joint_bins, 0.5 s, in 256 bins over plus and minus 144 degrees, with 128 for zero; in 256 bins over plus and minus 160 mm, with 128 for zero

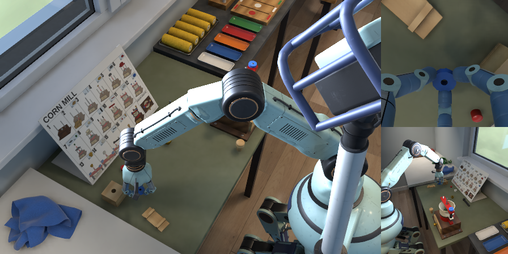R joints -29 39 82 -7 50 30, 485 286 50, 1 0 -100, 100 6 1, 23, tips 0 -19 146, 17 10 146, -16 10 146. Torso joints 188. Base. Camera 20 762 1190, 31 -54 -78, -86 -50 0

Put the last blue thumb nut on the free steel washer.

136 114 143 129 126 94 14 128 128 128 128 128 128 128 128 128 128 128 128 128
